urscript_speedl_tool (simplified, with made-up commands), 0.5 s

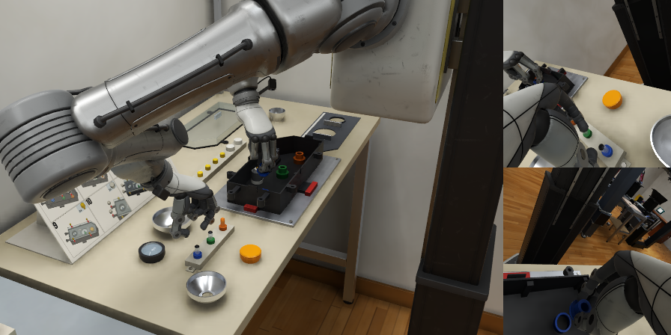R 24 594 1144, 0 100 0, 38 0 -93, 13, tips 16 37 134, 26 67 136, 6 65 135, -11 47 60. L -119 616 893, 0 100 0, -77 0 -63, 14, tips 16 -29 122, 18 -72 124, 7 -47 81, -11 -43 71. Base. Camera 694, 0 47 88, 100 1 0

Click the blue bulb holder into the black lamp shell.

right: speedl(in_tool([0.000, 0.001, 0.043, 0.00, 0.00, -0.09]), a=5)
right: rq_move(255)
right: set_thumb([-0.002, -0.001, 0.000])
right: set_index([0.000, 0.000, 0.000])
right: set_middle([0.000, 0.000, 0.002])
right: set_ring([0.000, 0.000, 0.000])
left: speedl(in_tool([0.000, 0.000, 0.000, 0.00, 0.00, 0.00]), a=5)
left: rq_move(220)
left: set_thumb([0.000, 0.000, 0.000])
left: set_index([0.000, 0.000, 0.000])
left: set_middle([0.000, 0.000, 0.000])
left: set_ring([0.000, 0.000, 0.000])
set_base([0.000, 0.000, 0.000])
